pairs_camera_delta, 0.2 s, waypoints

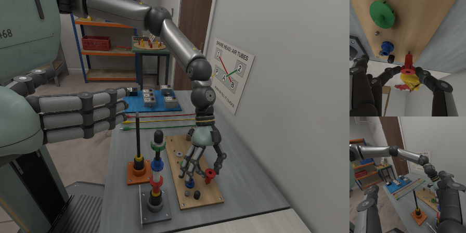R -151 -42 272, 38 -43 82, 90 39 -21, 126, tips 0 -75 145, 23 74 147, 0 74 147, -23 74 147. L 109 172 534, 9 99 4, 93 -10 35, 27, tips 0 24 144, 23 -86 141, 0 -21 146, -23 -86 141. Base. Camera 503, 9 -82 -56

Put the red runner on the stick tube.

R: position x=+0 y=+0 z=+0 rotation rx=-0.1 ry=+0.0 rz=+0.0 | L: position x=-1 y=-30 z=-19 grip=-15 thumb thumb_x=+0 thumb_y=-14 thumb_z=-5 index index_x=+0 index_y=+7 index_z=+4 middle middle_x=+0 middle_y=+22 middle_z=-8 ring ring_x=+0 ring_y=+7 ring_z=+4 | base forward=+0 left=+0 turn_left=+0.0
